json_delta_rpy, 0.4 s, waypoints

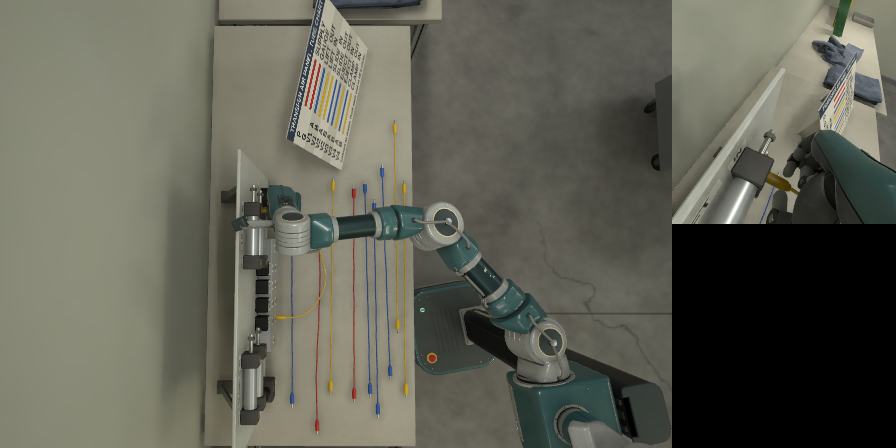R 610 -571 318, 35 13 -93, -18 -96 -20, 8, tips 19 30 107, 18 62 108, 7 45 64, -10 42 58, -21 38 55. Camera 467 -437 1320, -1 -7 -100, -98 18 0

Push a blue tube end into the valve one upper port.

{"arm": {"position": {"x": 17.7, "y": 44.8, "z": 21.3}, "rotation": {"roll": -2.7, "pitch": 0.1, "yaw": 7.9}, "grip": 0.13, "thumb": {"thumb_x": -0.6, "thumb_y": -3.1, "thumb_z": 0.5}, "index": {"index_x": -0.6, "index_y": 4.0, "index_z": -0.6}, "middle": {"middle_x": 0.0, "middle_y": -0.7, "middle_z": 9.4}, "ring": {"ring_x": 0.0, "ring_y": -1.4, "ring_z": 7.7}, "little": {"little_x": -0.2, "little_y": 1.1, "little_z": 4.6}}}
